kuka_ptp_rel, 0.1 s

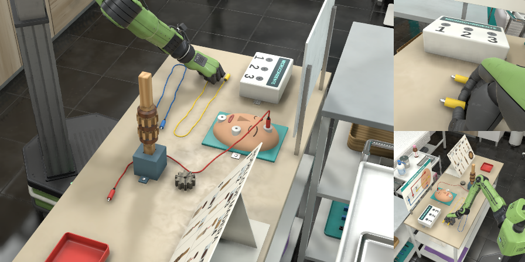R joints -48 97 120 -40 145, 426 -395 -4, 30 30 -91, 72 -69 1, 3, tips 18 33 106, 18 57 108, 6 44 74, -10 40 66. Torso joints 620. Base. Camera -155 -1970 1155, 24 73 -64, 95 -31 0

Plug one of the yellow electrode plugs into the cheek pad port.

GRIP(0.0)
SET_index({index_x 0.1, index_y -1.1, index_z -0.5})
